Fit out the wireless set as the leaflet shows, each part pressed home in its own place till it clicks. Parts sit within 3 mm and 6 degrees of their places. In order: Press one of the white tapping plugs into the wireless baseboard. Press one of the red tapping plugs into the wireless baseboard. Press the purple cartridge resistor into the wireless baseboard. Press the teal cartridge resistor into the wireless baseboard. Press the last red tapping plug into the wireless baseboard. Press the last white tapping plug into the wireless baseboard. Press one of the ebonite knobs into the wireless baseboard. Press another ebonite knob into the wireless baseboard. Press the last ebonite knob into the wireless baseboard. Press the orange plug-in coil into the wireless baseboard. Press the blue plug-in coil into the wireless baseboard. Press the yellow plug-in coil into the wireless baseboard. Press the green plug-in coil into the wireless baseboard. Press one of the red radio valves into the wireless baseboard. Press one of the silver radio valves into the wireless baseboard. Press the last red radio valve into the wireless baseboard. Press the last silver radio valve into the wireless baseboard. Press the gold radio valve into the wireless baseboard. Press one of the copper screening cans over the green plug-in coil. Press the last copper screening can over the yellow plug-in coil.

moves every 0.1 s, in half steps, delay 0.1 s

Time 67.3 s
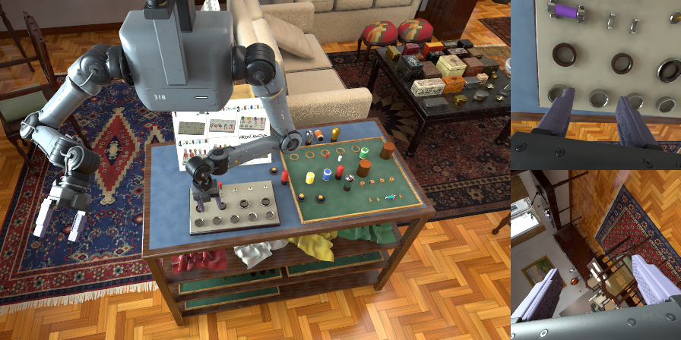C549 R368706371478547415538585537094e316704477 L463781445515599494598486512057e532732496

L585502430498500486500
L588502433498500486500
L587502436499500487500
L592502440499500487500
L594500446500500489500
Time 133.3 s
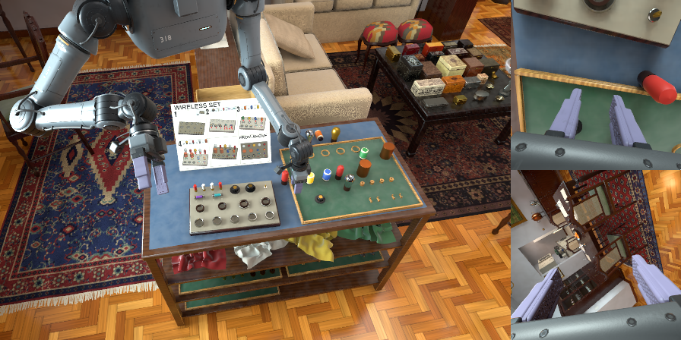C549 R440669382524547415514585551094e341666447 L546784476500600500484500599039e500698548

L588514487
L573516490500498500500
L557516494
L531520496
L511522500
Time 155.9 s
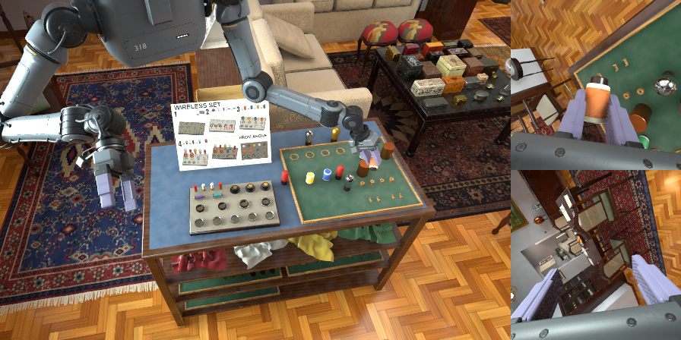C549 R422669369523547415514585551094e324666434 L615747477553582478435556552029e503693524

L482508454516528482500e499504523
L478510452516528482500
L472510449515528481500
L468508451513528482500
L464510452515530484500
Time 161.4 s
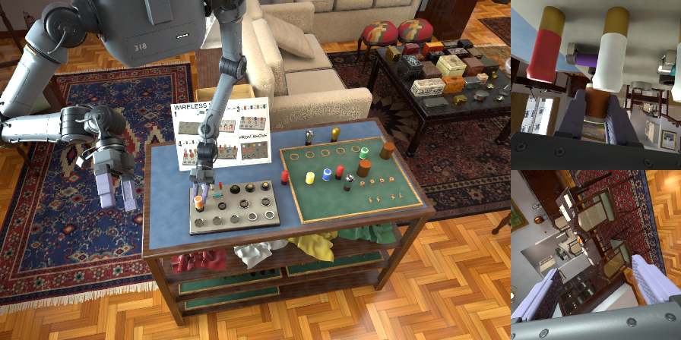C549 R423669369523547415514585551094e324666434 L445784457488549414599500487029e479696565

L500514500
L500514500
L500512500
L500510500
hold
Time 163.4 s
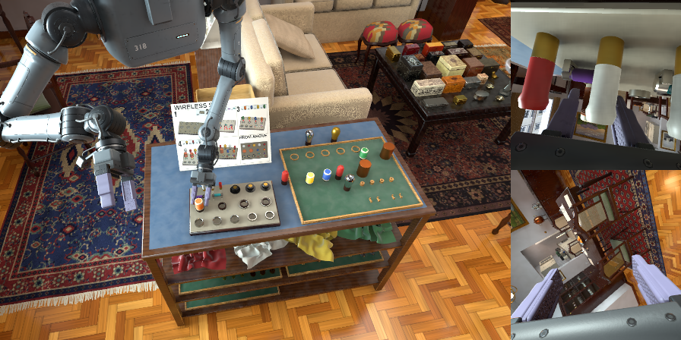C549 R423669369523547415514585551094e324666434 L445788457488549414599500487044e477697563

L500436500e525490539
L507416499504494502500e522484550
L516408494508486506500e512484549
L539422480512480510500
L566448469515476513500
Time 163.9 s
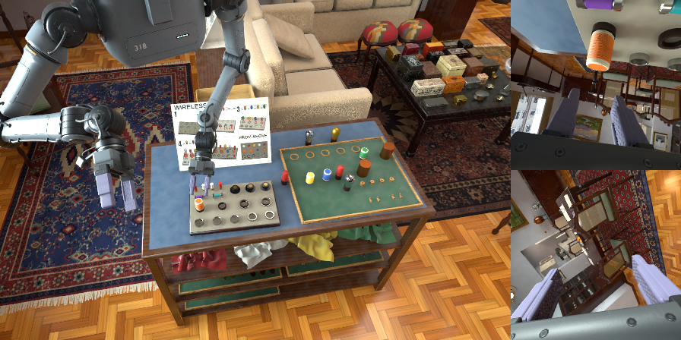C549 R422669369523547415514585551094e324666434 L448768456492553415600504494044e482694573

L586478464515472513500
L593502468516472515500
L596512474516472515500
L600512478518472513500
L603512484518472513500
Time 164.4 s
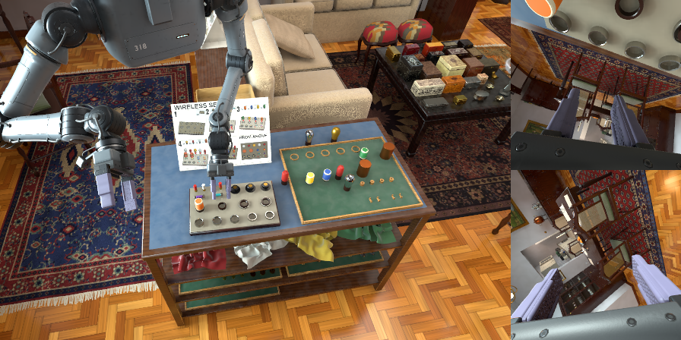C549 R423669369523547415514585551094e324666434 L472765448506566425596516521044e484694571

L604512491518472513500
L605512498519470515500
L605512504519472515500
L606512511516472515500
L607510518518472513500
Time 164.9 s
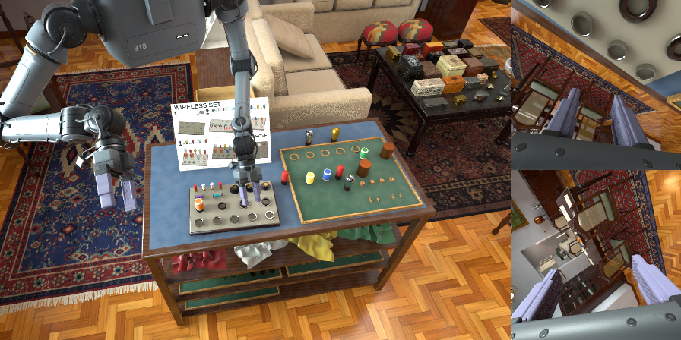C549 R422669369523547415514585551094e324666434 L501769446514579440584522549044e488696565

L602512525518472513500
L604510530518472513500
L600512538518472513500e516502477
L599510542516474515500
L596510548516474515500
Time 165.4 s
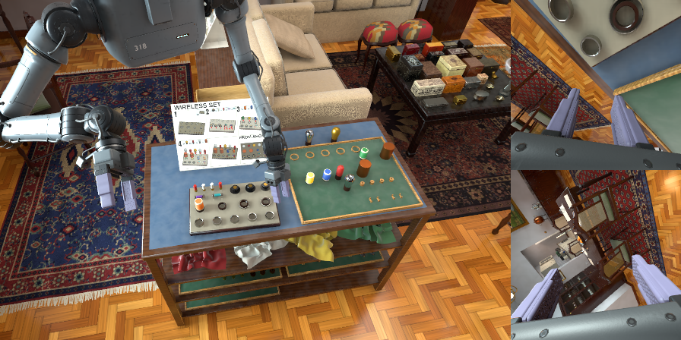C549 R422669369523547415514585551094e324666434 L529772454517589459565522573044e492696559

L593510553518474513500
L588510560518474513500
L587508564517474512500
L582508568517474512500
L578510572518474513500
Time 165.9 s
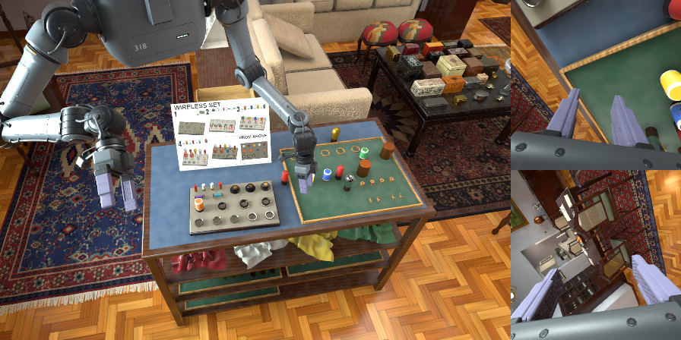C549 R422669369523547415514585551094e324666434 L554774470513596477542516589044e496697551

L575508578518474513500
L569508581517474512500
L562508582514476512500
L552510577514478512500
L543514564514482509500
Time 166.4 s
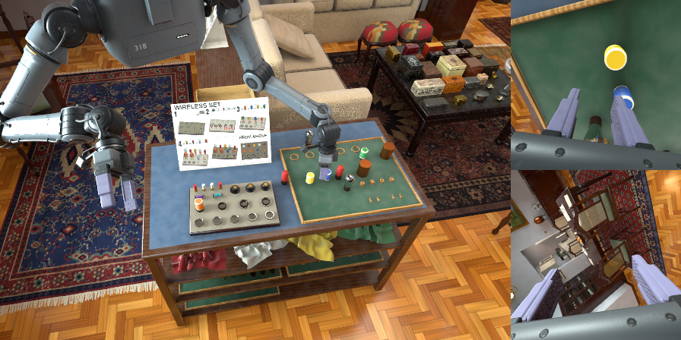C549 R422669369523547415514585551094e324666434 L574777491504600493518506598044e504695545

L531518548511486506500
L514522527506492503500
L504522510
L500514500
hold
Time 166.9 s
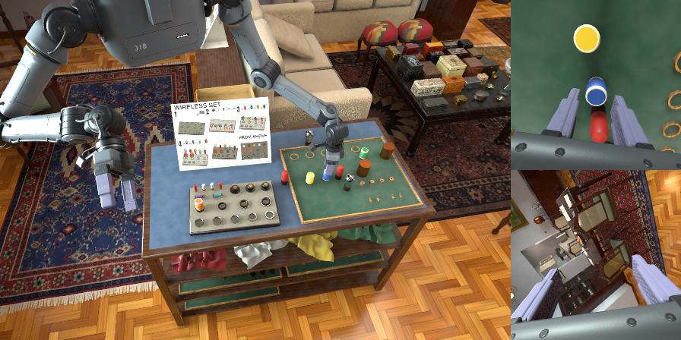C549 R422669369523547415514585551094e324666434 L579782500500600500509500600044e511692544

L501500501
hold
L500500500
hold
L500510500500498500500
L499526501
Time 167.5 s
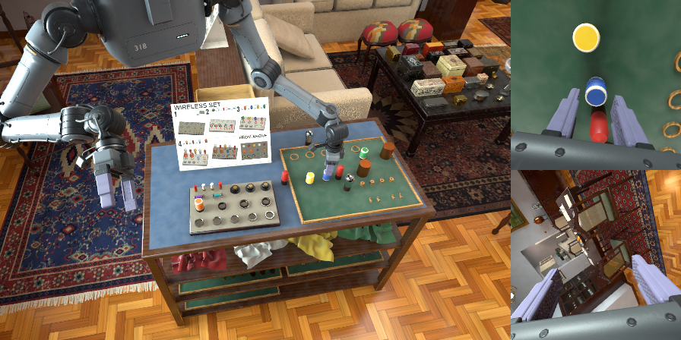C549 R422669369523547415514585551094e324666434 L579782500500600500509500600044e511692544

L497534500
L499530499
L500520500
hold
hold
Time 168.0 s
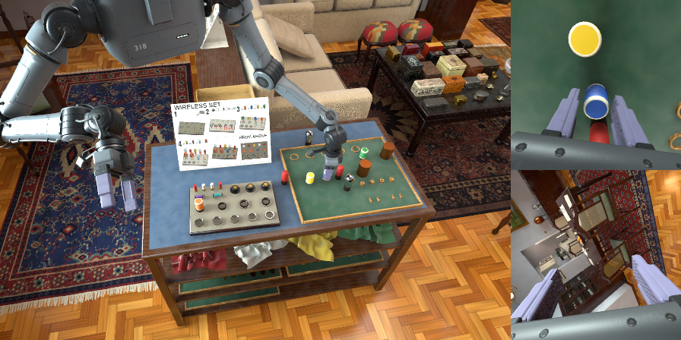C549 R422669369523547415514585551094e324666434 L579790500500600500509500600044e514691542

hold
L500500500500500500494
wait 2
L500500500
L500500500500500500494
hold
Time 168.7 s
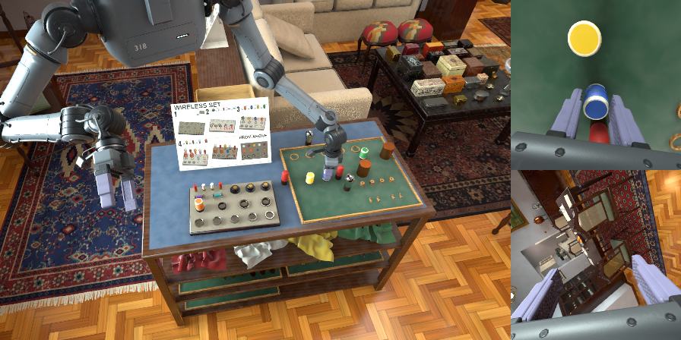C549 R422669369523547415514585551094e324666434 L579790500500600500509500600034e514691542

L500500500500500500494
hold
L500500500500500500494
hold
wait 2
L500482500
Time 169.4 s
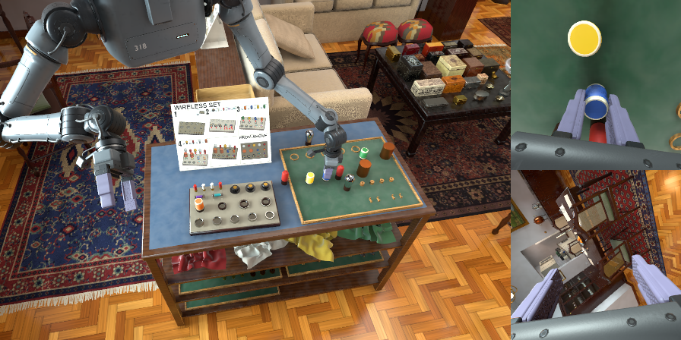C549 R422669369523547415514585551094e324666434 L579790500500600500509500600029e514691542

L500460500
L500444500
L499442501e484506506
L500462500e496502501
hold
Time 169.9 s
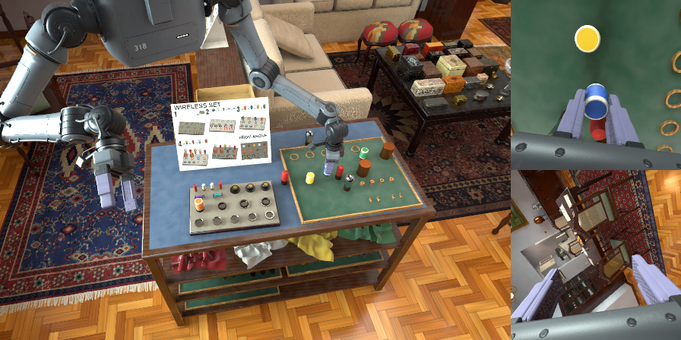C549 R422669369523547415514585551094e324665434 L579779500501600500508500600029e510693545

hold
hold
L482476492
L458456484
L429464476
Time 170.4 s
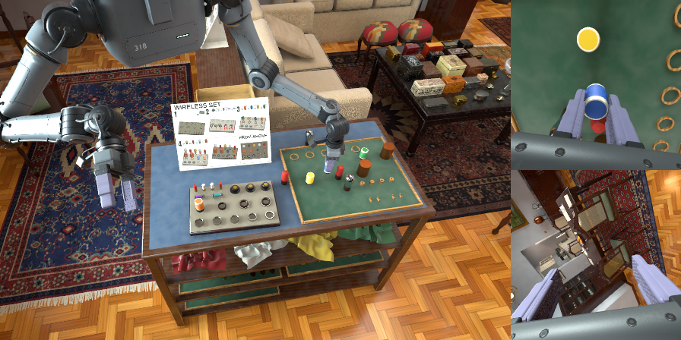C549 R423669369524547415515585551094e324665434 L578775500500600500509500600029e508693544

L411480468
L398492463501502501500
L397500462
L398506463
L398508463
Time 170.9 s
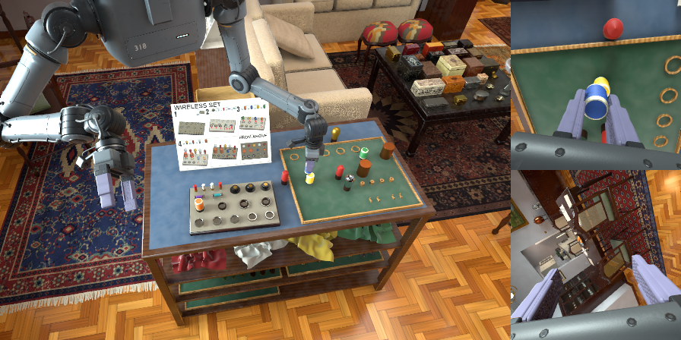C549 R422669369523547415514585551094e324665434 L554769491500600501509499600029e488698546

L397508462497502500500
L398510461
L400510462
L400508462
L398508463500502500500
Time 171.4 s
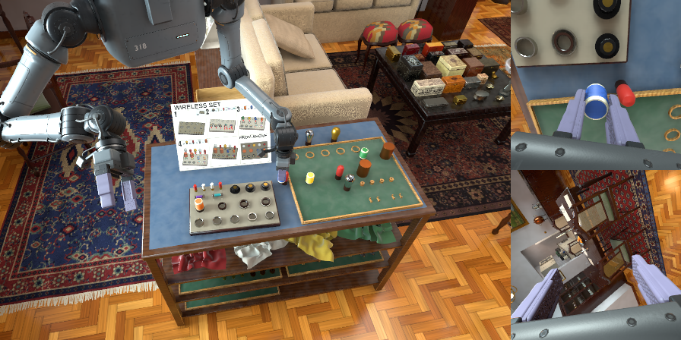C549 R422669369523547415514585551094e324666434 L525772481501600500510500599029e478698554

L398510463
L400510462e517500503
L400508462
L400510462500502500500
L397512462
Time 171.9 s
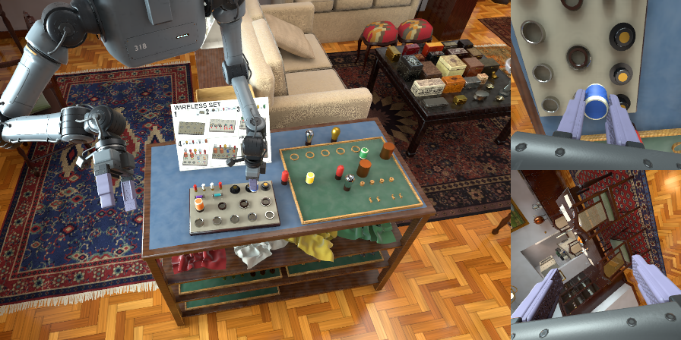C549 R423669369523547415514585551094e324666434 L497774472501600500511500599029e481698557

L405512465
L414512468
L426514473499502501500
L441516478
L467520487
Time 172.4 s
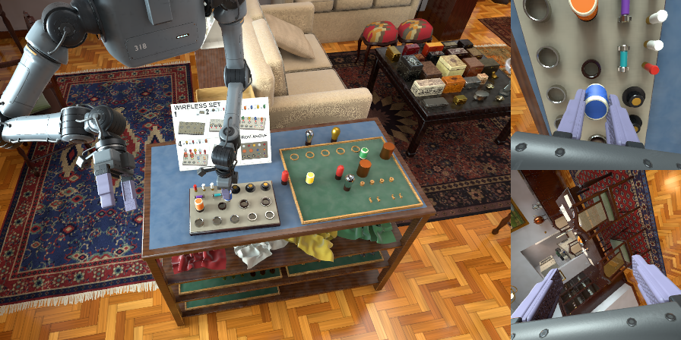C549 R422668369523547415514585551094e324666434 L472778463501600500512500599029e483699549

L487520495500500500500
L497514500
hold
hold
hold
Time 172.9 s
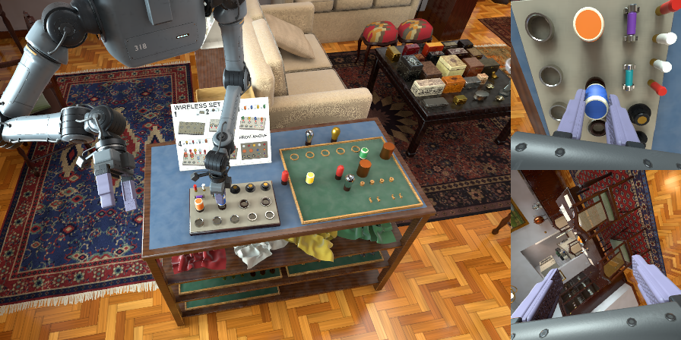C549 R422669369523547415514585551094e324666434 L467782461501600500513500599029e483699546

L501504499
L501508499
L499510499
L500512500
L500512500
